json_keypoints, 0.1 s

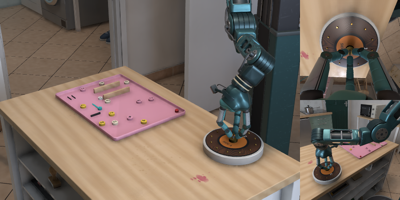R 200 458 63, -1 0 -100, -100 0 1, 12, tips 0 -14 152, 13 7 153, -13 7 153. Base. Camera 685 1745 860, -15 -88 -45, -98 18 -2
{"arm": {"points": [201.0, 458.2, 182.9, 216.0, 458.3, 62.8, 183.6, 458.2, 63.1], "thumb": [0.0, -13.9, 152.4], "index": [13.0, 7.5, 152.7], "middle": [-12.7, 7.3, 152.9]}, "base": [0.0, 0.0, 0.000]}

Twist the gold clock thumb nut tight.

{"arm": {"points": [200.6, 457.3, 181.9, 213.6, 465.6, 61.8, 187.0, 449.2, 61.9], "thumb": [0.0, -14.4, 152.8], "index": [12.2, 6.6, 152.0], "middle": [-11.8, 7.4, 152.2]}}
